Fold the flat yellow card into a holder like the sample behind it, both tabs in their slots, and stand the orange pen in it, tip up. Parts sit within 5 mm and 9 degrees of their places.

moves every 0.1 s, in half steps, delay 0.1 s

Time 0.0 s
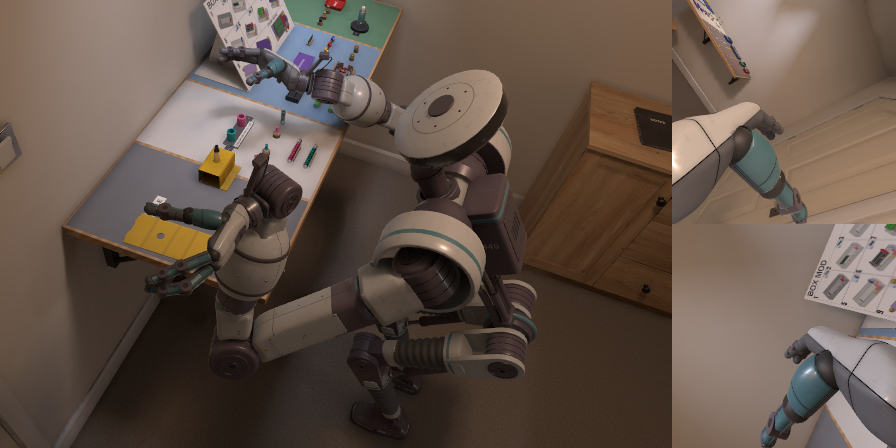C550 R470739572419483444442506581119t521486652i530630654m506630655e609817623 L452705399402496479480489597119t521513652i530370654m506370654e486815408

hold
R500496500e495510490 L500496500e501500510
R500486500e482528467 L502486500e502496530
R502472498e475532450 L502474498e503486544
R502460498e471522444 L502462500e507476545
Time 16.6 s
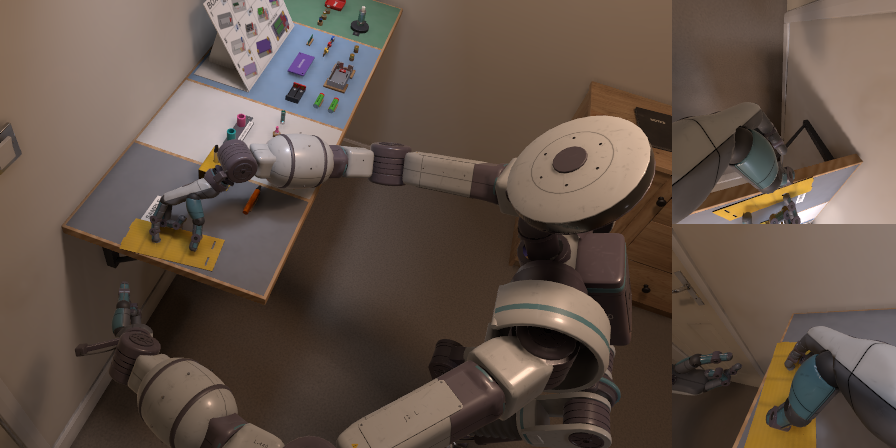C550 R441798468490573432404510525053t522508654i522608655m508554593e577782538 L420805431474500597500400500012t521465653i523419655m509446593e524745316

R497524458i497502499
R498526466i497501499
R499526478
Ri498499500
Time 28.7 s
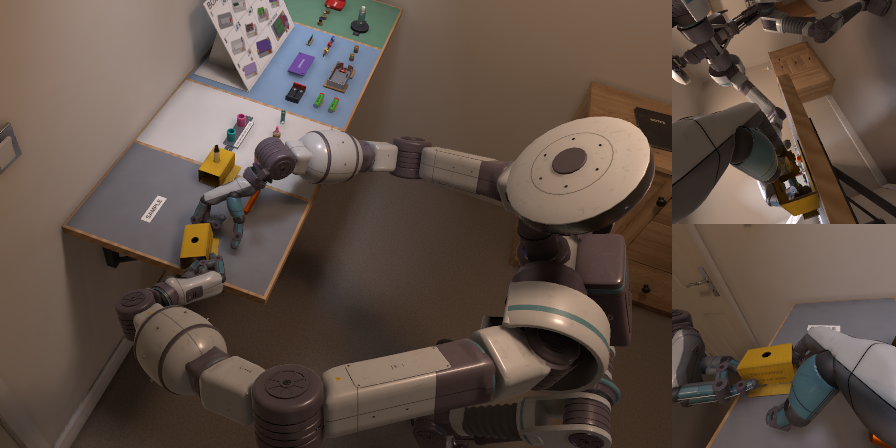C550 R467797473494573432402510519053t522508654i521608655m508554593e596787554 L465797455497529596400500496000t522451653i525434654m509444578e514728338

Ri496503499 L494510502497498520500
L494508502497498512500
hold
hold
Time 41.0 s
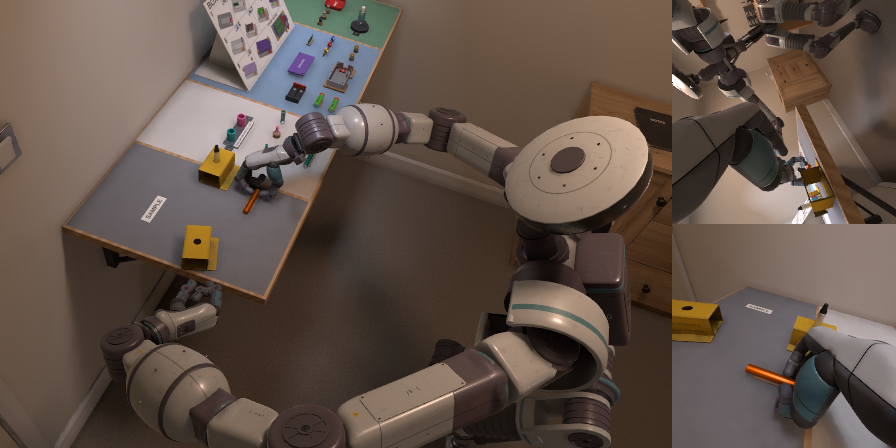C550 R488803517490594467405500531000t524542632i528572633m509553589e621776576 L465787429497530595400503496007t521461653i524422654m509446593e521723320

Rt502513495m500500496
Rm500500496
Rm500500496
Rt502511495i502489494m500500496
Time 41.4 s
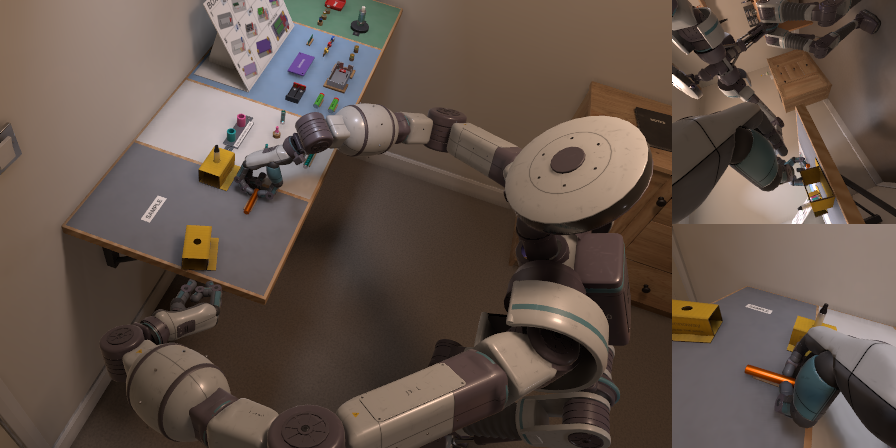C550 R488803517490594467405500531000t524544632i528572635m509554584e621776576 L465787429497530595400503496007t521461653i524422654m509446593e521723320

R500496500t501507497i501493496m500500496e500492504
R500490500t501504499i500495498m500501497
R498482498502498502500t501504498
R494474496506494504500m500502499
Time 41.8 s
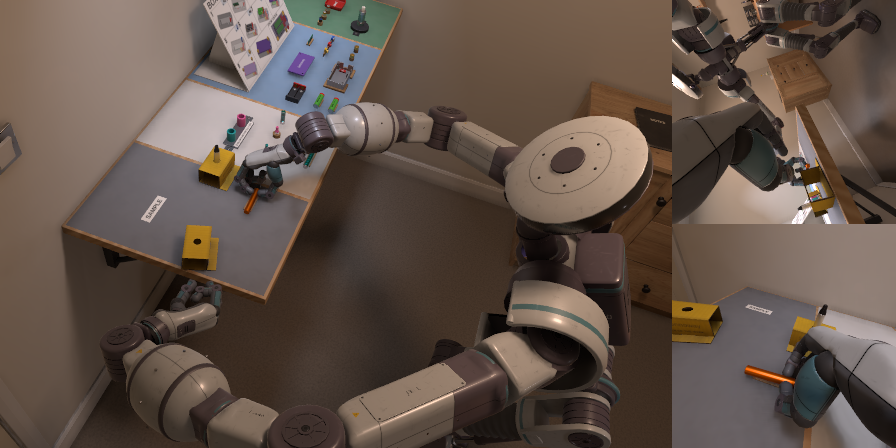C550 R488802517490594467405500531000t524543633i527573635m509554579e621775576 L465787429497530595400503496007t521461653i524422654m509446593e521723320

R489470489514488507500t501506498i501493497
R483468483519484511500
R479466479523480515500
R477464477525478516500
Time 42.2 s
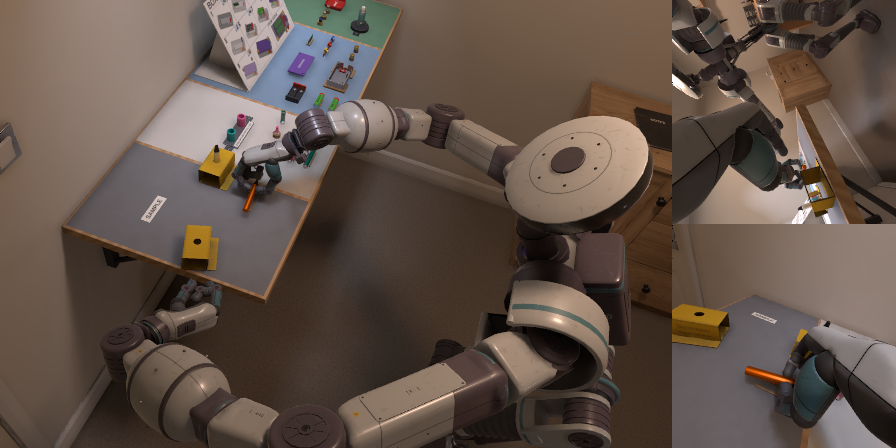C550 R485795515486596477403491521001t524543633i527572635m509556579e617772576 L465787429497530595400503496007t521461653i524422654m509446593e521723320

R479466477525478516500
R479466477523478515500
R479466479523478515500
R477464479525478516500e480478499
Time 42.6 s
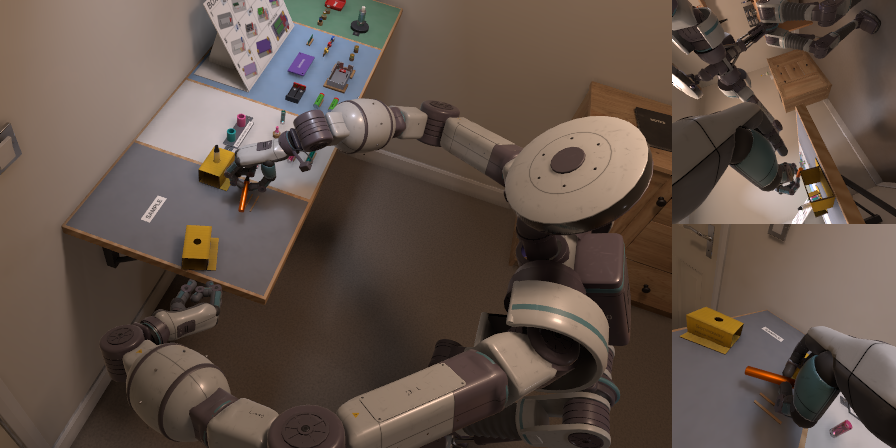C550 R480788511477597492403477502001t524543633i527572635m509556579e612769574 L465787429497530595400503496007t521461653i524422654m509446593e521723320

R477466479525478518500e482478499
R479466479523478517500t501507497
R479468479523478515500
R479468479525478516500t501509497i502491496
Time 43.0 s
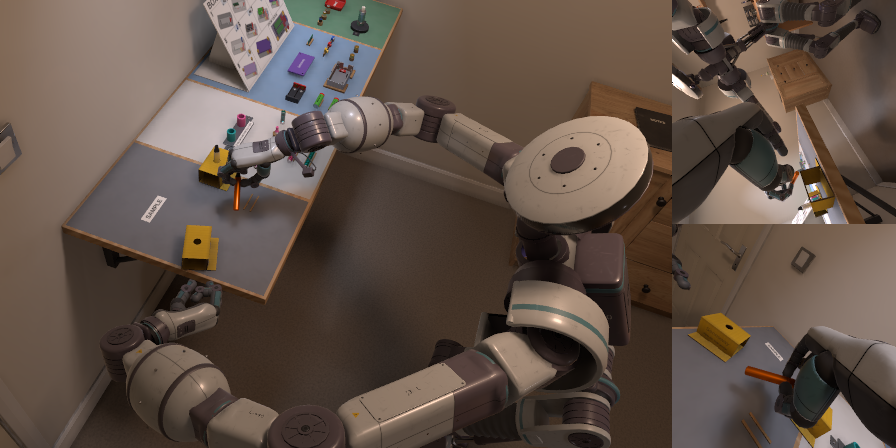C550 R475780507466594505408467480001t524543633i527572635m509556579e608765574 L465787429497530595400503496007t521461653i524422654m509446593e521723320

R479470477525478516500t501510496i502490494
R482474473523478515500t502511495i502489493
R482482469523478515500t502513494i502487492
R484492463525478516500t502514494i503486492
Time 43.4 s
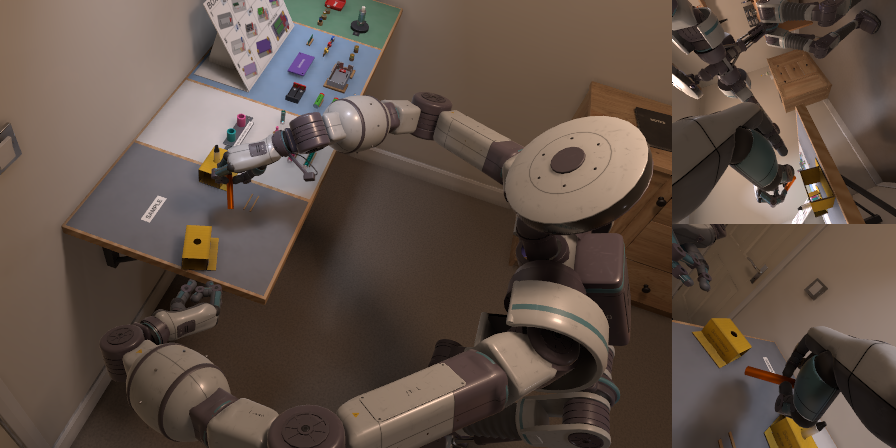C550 R470774502454587516417463459000t524543633i527572635m509556579e604762572 L465787429497530595400503496007t521461653i524422654m509446593e521723320

R486496459525478518500
R486494459523478517500e484492493
R486496459523478515500
R486496459525478516500
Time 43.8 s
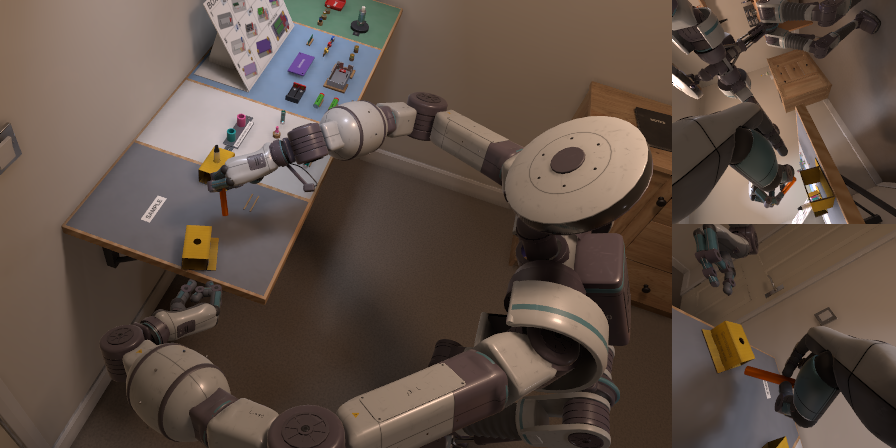C550 R466772494440577523429463440000t524544633i528572635m509556579e600761571 L465787429497530595400503496007t521461653i524422654m509446593e521723320

R486498459525478516500
R486496461523478515500
R486496461523478515500
R486498461525478516500
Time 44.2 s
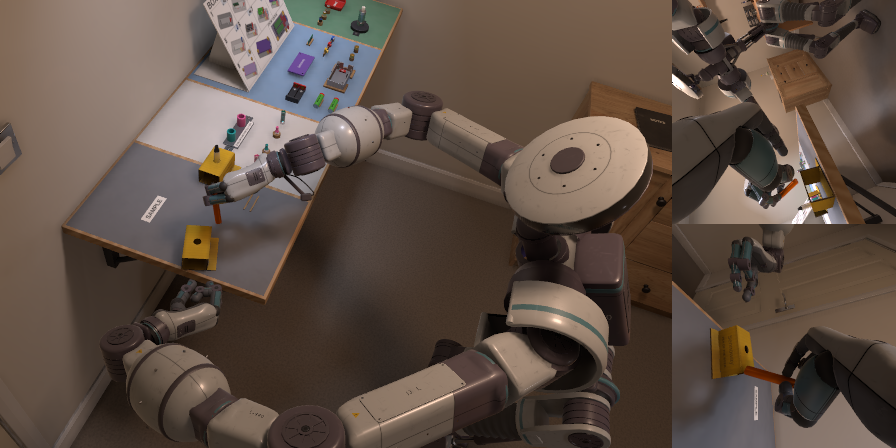C550 R463771485428565525445469423000t524544633i528572635m509556579e596760569 L465787429497530595400503496007t521461653i524422654m509446593e521723320

R486498461525478516500
R484498463523478515500
R484498463523478515500e480472493
R486498461525478516500e480470493
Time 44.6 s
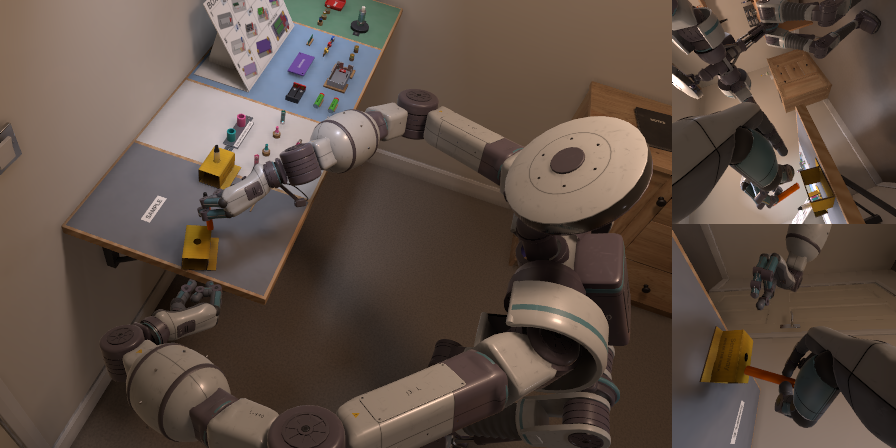C550 R459770476417551524461479410000t524544633i528572635m509556579e592756567 L465787429497530595400503496007t521461653i524422654m509446593e521723320

R486496461525478516500
R486498465523480513500
R488498473517484511500
R493498482512488507500
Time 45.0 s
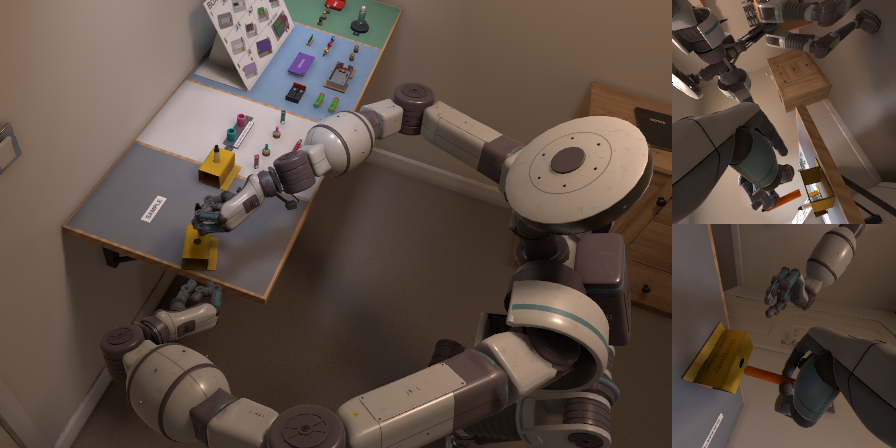C550 R455769468409537519477493403000t524544633i528572635m509556579e588751565 L465787429497530595400503496007t521461653i524422654m509446593e521723320

R496498492506494502500
R500498498
hold
hold
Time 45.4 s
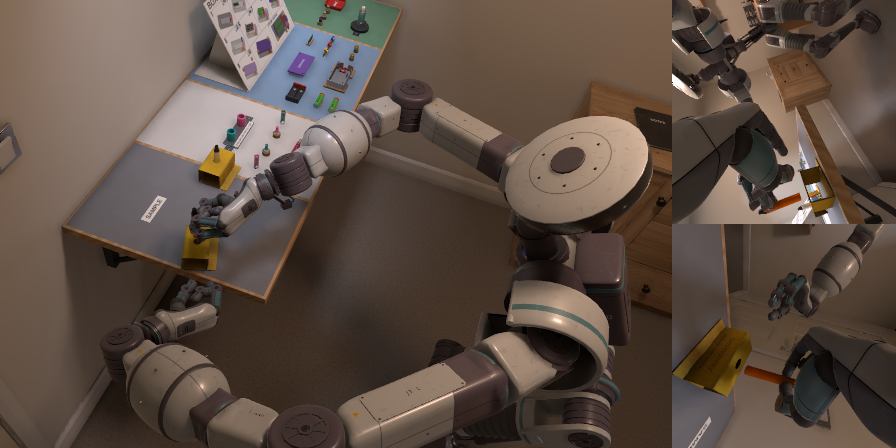C550 R455768466408534516481496402000t524544633i528572635m509556579e587749564 L465787429497530595400503496007t521461653i524422654m509446593e521723320

hold
R500504500
R500508498
R502512494498500500500
R502514494
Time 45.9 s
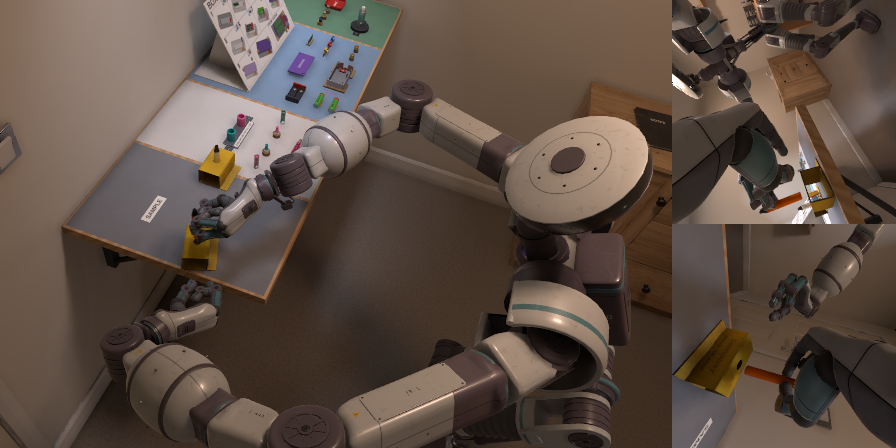C550 R455769466408535516481496402000t524544633i528572635m509556579e587750564 L465787429497530595400503496007t521461653i524422654m509446593e521723320

R502520496498500500500t502513494i502485491
R500522500
R500526500
R500532500
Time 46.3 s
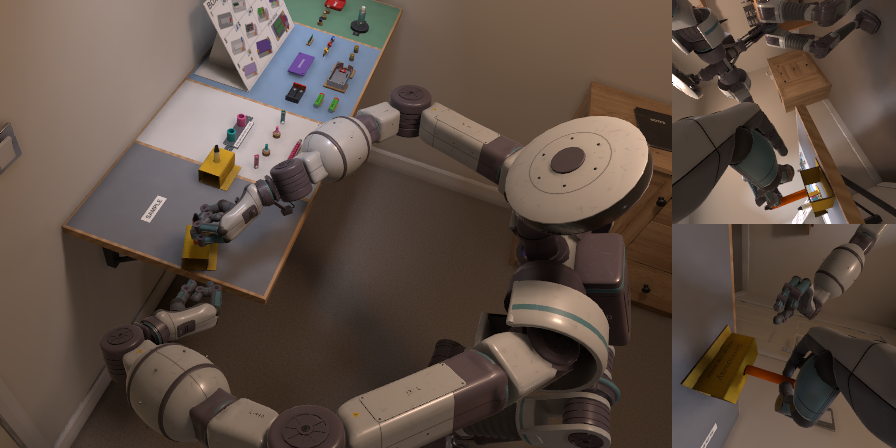C550 R455773465408535516481495402000t524544633i527572635m509556579e588754564 L465787429497530595400503496007t521461653i524422654m509446593e521723320

R498546500
R496554502
R496554502
R496546500
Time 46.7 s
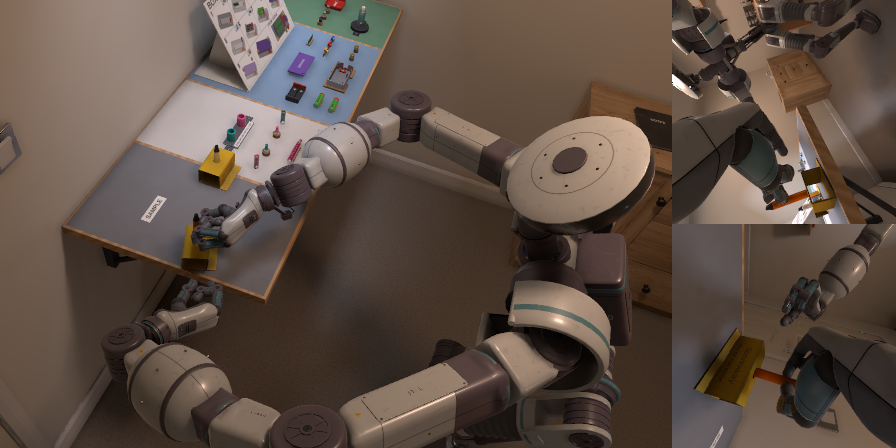C550 R455779465407535516481494402000t522544633i527572635m509556579e589759563 L465787429497530595400503496007t521461653i524422654m509446593e521723320

R498536500
R498528500
R498524500t506513495
hold
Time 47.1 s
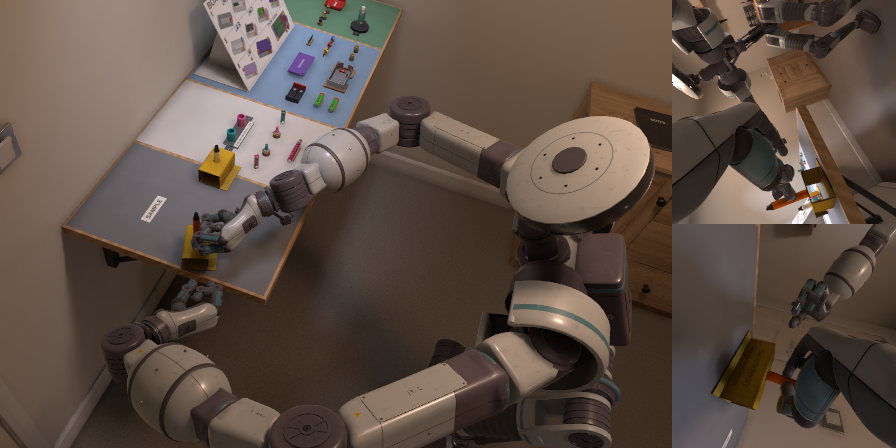C550 R455782465407534516481494402000t522544633i527572635m509556579e589762562 L465787429497530595400503496007t521461653i524422654m509446593e521723320

hold
hold
R498512500
R498506500
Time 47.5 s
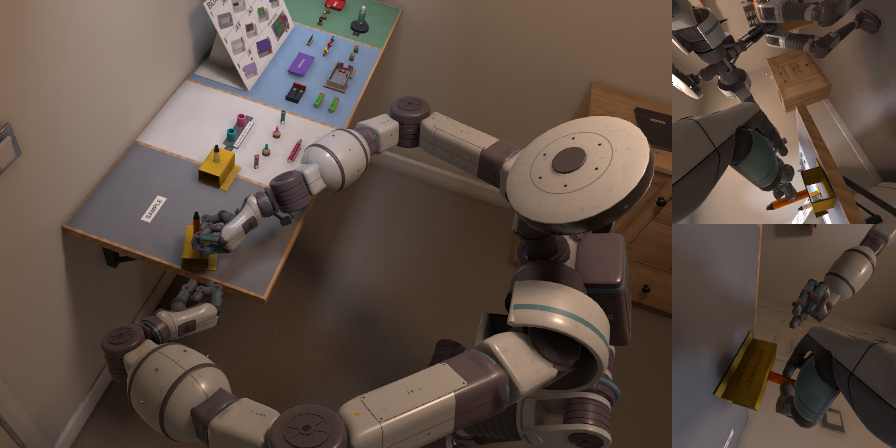C550 R455783465407535516481494402000t523544633i527572635m509556579e589761562 L465787429497530595400503496007t521461653i524422654m509446593e521723320

R498498504
R500492508504500500500
R499492516506500500500
R499494524508500498500
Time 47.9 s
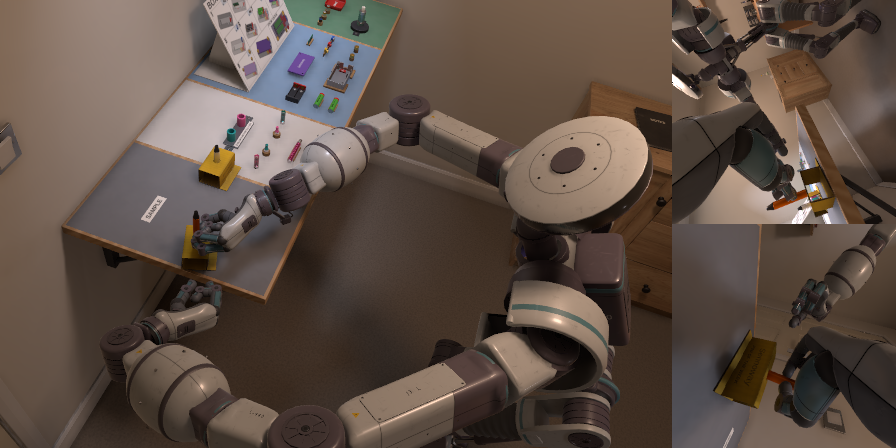C550 R455782466408535516481496402000t525543633i527572635m509556579e589759563 L465787429497530595400503496007t521461653i524422654m509446593e521723320

R498496526508500496500
R499498520508500498500
R499500510t501509497i502488493
Rt501505499i502492495m500500499
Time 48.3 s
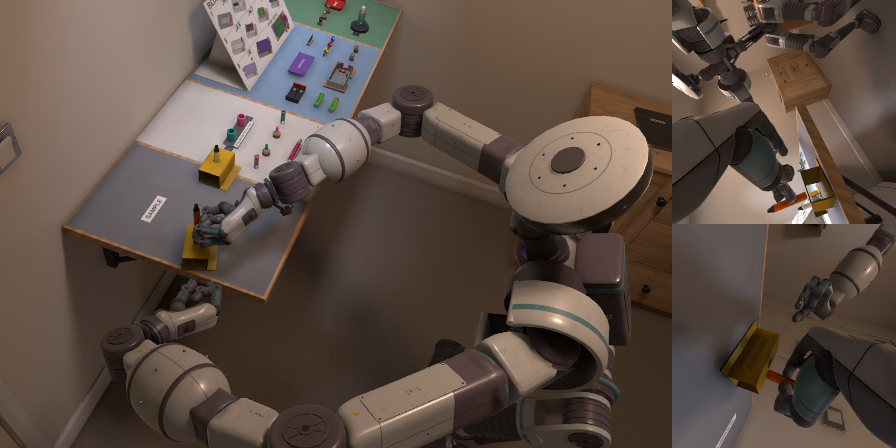C550 R455781471408534518481502402000t525543633i527572635m509556579e590753565 L465787429497530595400503496007t521461653i524422654m509446593e521723320

R500500500500500498500i502493496
hold
hold
hold
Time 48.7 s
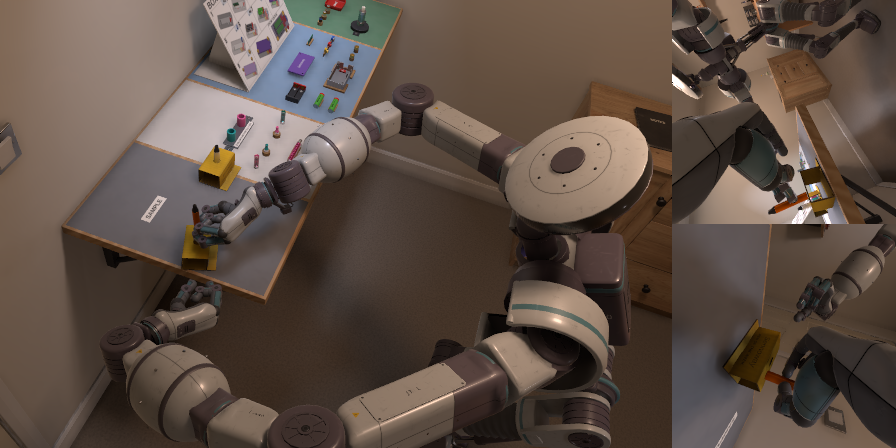C550 R455781471408535518481502402001t525543634i528572635m509556578e590753565 L465787429497530595400503496007t521461653i524422654m509446593e521723320

R500500498502500504500
R502500498502500506500
R504504498502500506500
R502504500
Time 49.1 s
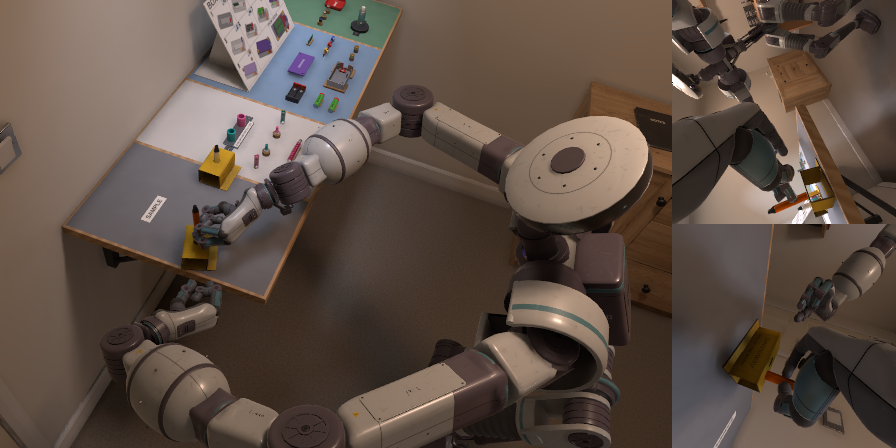C550 R455781471407532519481503402001t525543634i528572635m509556578e591756565 L465787429497530595400503496007t521461653i524422654m509446593e521723320

hold
Rt500505498i500494496m500500501
Rt500502500i500498499m500500501
Rt500499500i501500500m500500499
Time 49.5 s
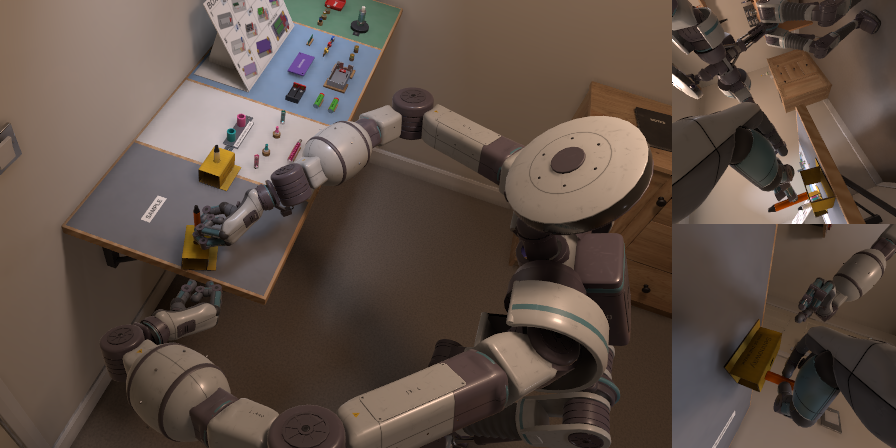C550 R455782471407531519481503402001t525543634i527572635m509556578e591756565 L465787429497530595400503496007t521461653i524422654m509446593e521723320

Ri501501500m500500499
Rt500499500
Rt500499500i499502500
Rt500496500i499503500
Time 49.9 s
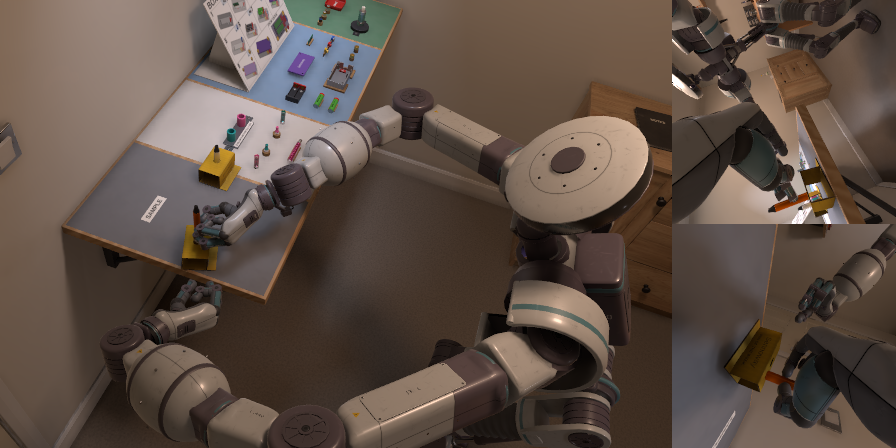C550 R455782471407531519481503402003t525541634i528573635m509556577e591756565 L465787429497530595400503496007t521461653i524422654m509446593e521723320

Rt500495500i499505500m500499505
Rt499497499m500499507
Ri499503500m500500507
Rm500500508
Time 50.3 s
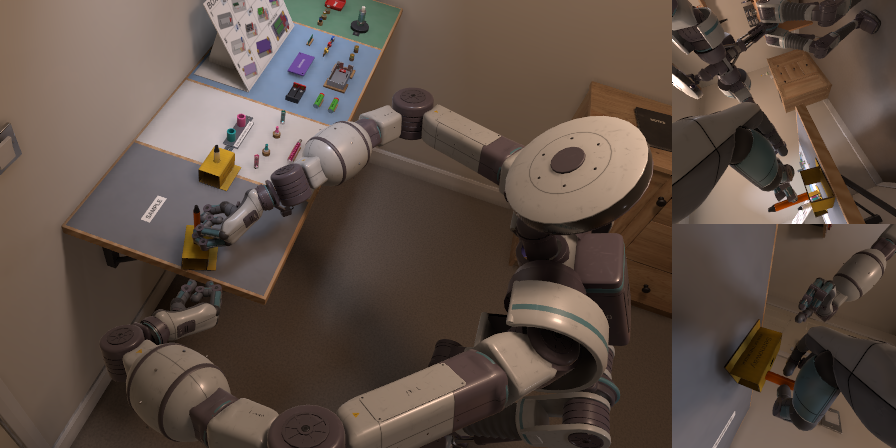C550 R455782471407531519481503402009t525537634i527578635m509555583e591756565 L465787429497530595400503496007t521461653i524422654m509446593e521723320

Rm500500507
Rm500499506
hold
Rm500500502
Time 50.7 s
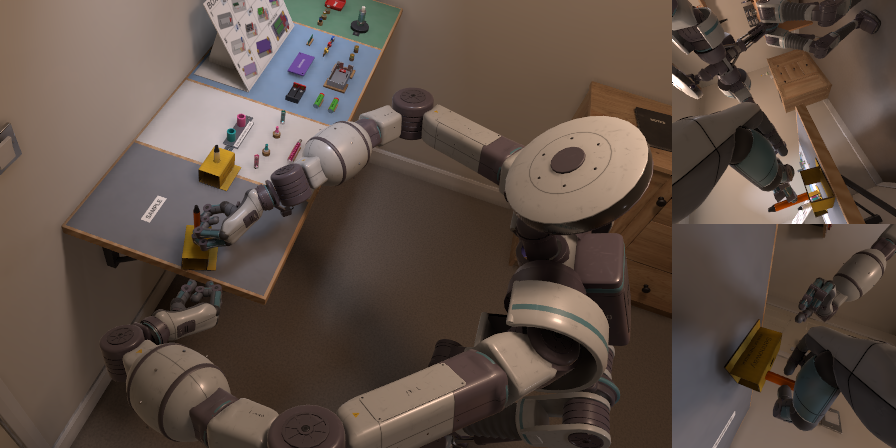C550 R455782471407531519481503402009t524537633i526579635m509554592e591756565 L465787429497530595400503496007t521461653i524422654m509446593e521723320

hold
hold
R500496500
R500488500
R500480500
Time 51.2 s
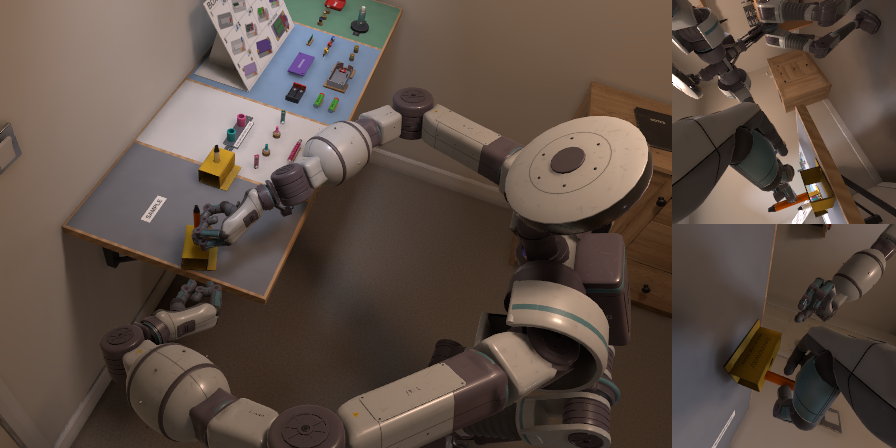C550 R455781471407531519481503402009t524537633i526579635m509555593e591756565 L465787429497530595400503496007t521461653i524422654m509446593e521723320

R500476502
R498474502
R498474502
R498480500
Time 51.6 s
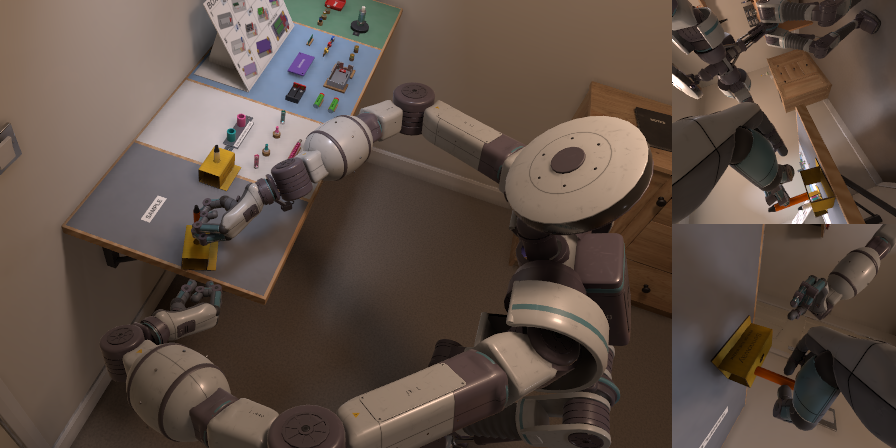C550 R455775471407531519481503402009t524537633i526579635m509555593e590751566 L465787429497530595400503496007t521461653i524422654m509446593e521723320

R500486500
R500494500
hold
hold
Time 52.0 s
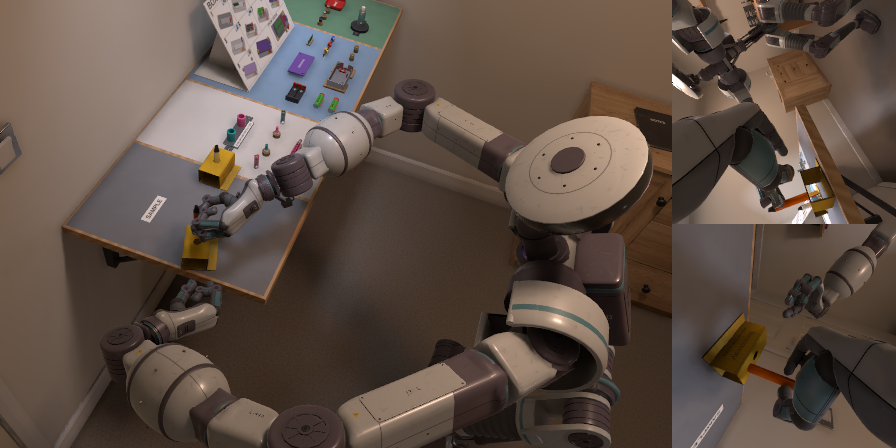C550 R455773471407531519481503402009t524537633i526579635m509555593e590750566 L465787429497530595400503496007t521461653i524422654m509446593e521723320

R500500500t500501500i500498500
Rt500505500i500495500
hold
Ri501495500
Rt500502500i501495500
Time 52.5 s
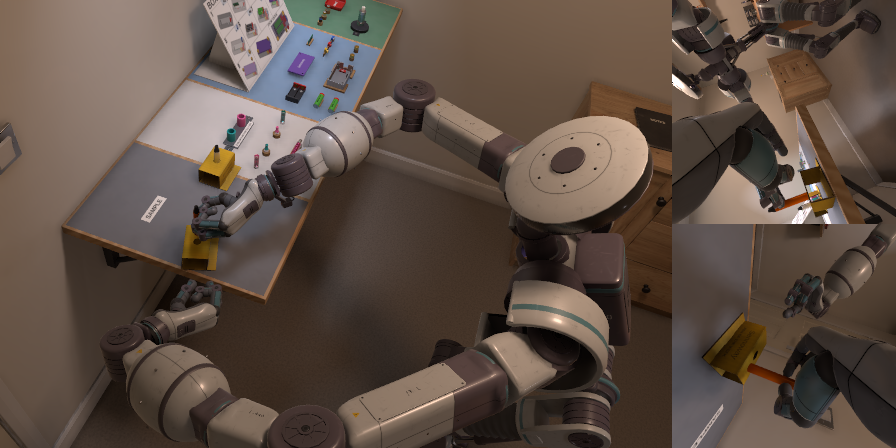C550 R455773471407531519481503402003t524542633i527574636m509555593e590750566 L465787429497530595400503496007t521461653i524422654m509446593e521723320

Rt500499500i500498500
Rt501503497i501496497m500500499
Rt501509495i501491495m500499496
Rt502514493i503488493
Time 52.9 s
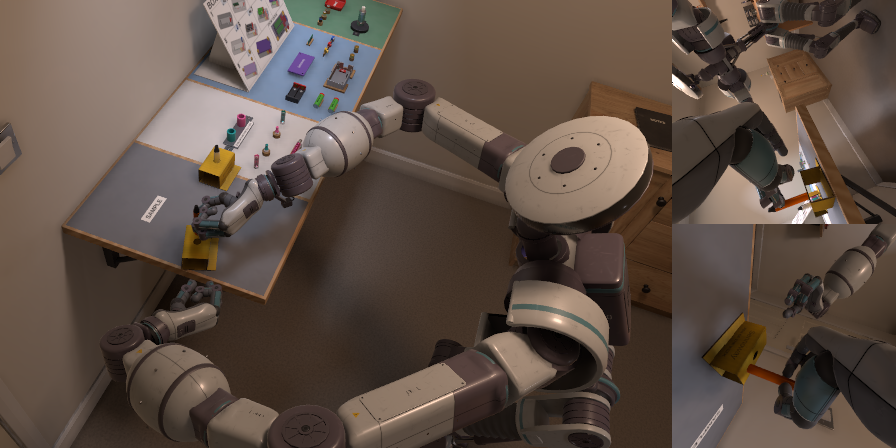C550 R455773471407531519481503402001t524542632i527572635m509554591e590750566 L465787429497530595400503496007t521461653i524422654m509446593e521723320

Rm500500496
Rt501513495i502488494m500500496
Rt501510496i501489495m500500496
Rt501509496i500490495m500500496
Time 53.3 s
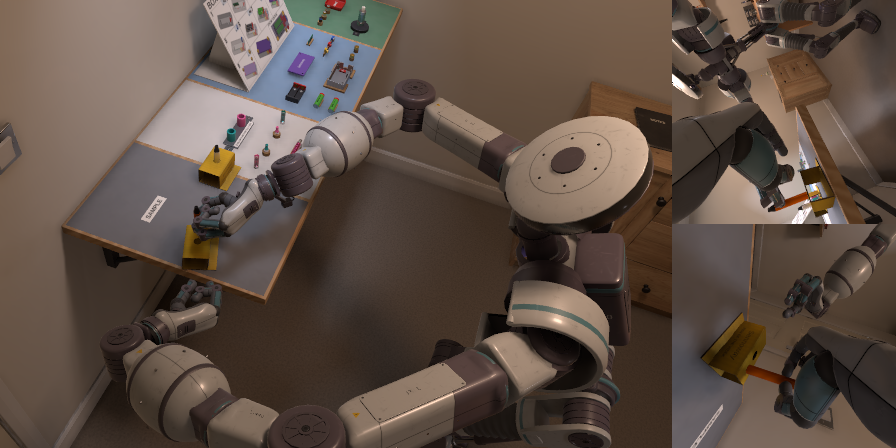C550 R455773471407531519481503402000t524543633i528572635m509554586e590750566 L465787429497530595400503496007t521461653i524422654m509446593e521723320

Rt501505498i500494497m500500496
R500496500m500500496e498486502
R500492500m500500496e498484502
R500490494i501494497m500501497e496492498
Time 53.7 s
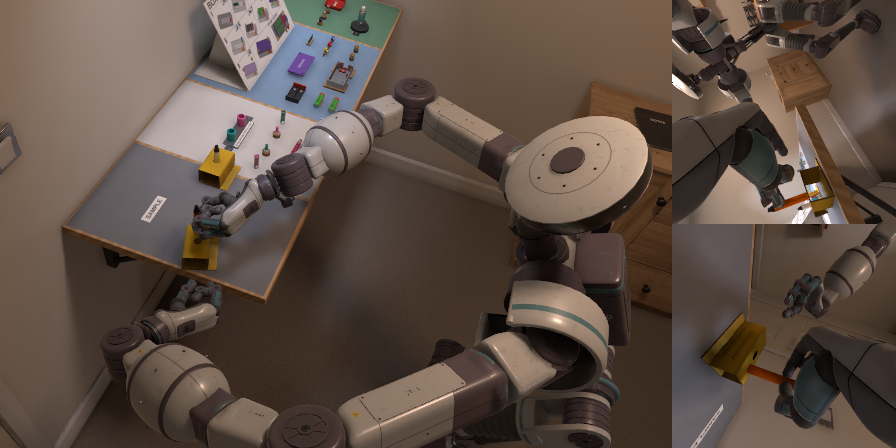C550 R455772471407531519481503402000t524543633i527572635m509554580e590748566 L465787429497530595400503496007t521461653i524422654m509446593e521723320

R501492488498500500500e492498494
R501496480e492510492
R499498476496500500500
R499500478
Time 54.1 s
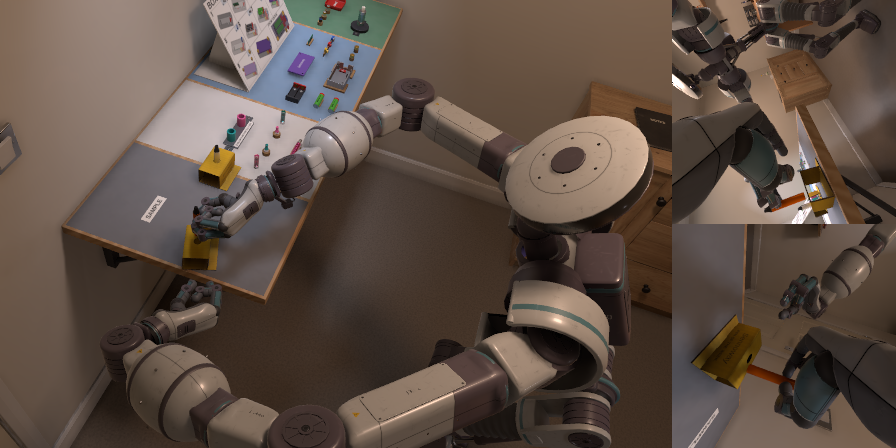C550 R455771468407532518481501402000t524543633i527572635m509555579e588750565 L465787429497530595400503496007t521461653i524422654m509446593e521723320

R501502484
R500500492
hold
hold
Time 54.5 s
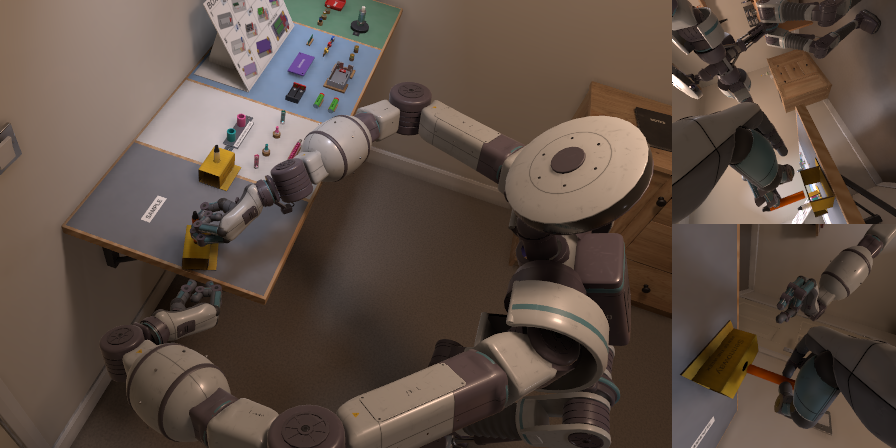C550 R455771466407532518481501402000t524543633i527572635m509555579e587751564 L465787429497530595400503496007t521461653i524422654m509446593e521723320

hold
R502502498
R502502496
R502504498
R500506500
R500508500
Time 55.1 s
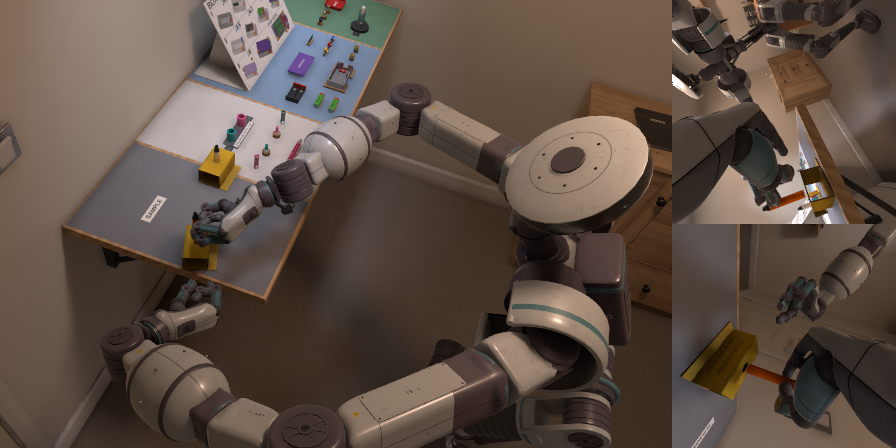C550 R455772465407532518481501402000t524543633i527572635m509555579e587752563 L465787429497530595400503496007t521461653i524422654m509446593e521723320

R500508500
R500510500
R500512500
hold
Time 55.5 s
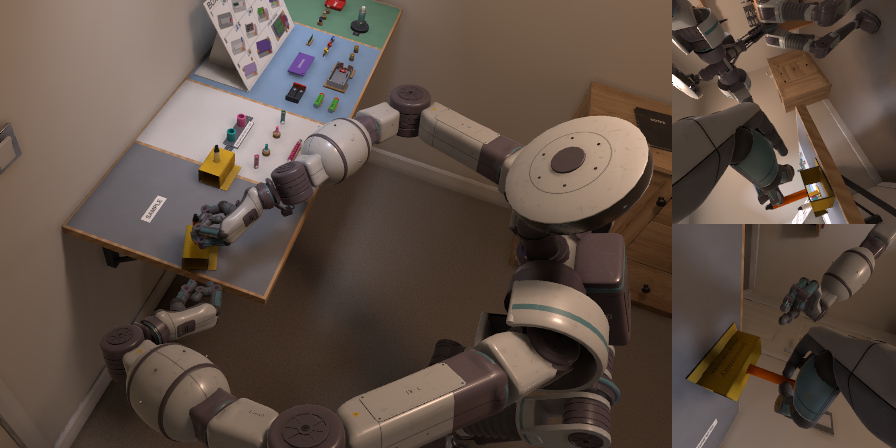C550 R455774465407532518481501402000t524543633i527572635m509555579e587753563 L465787429497530595400503496007t521461653i524422654m509446593e521723320

hold
hold
hold
R500510500
R500522500
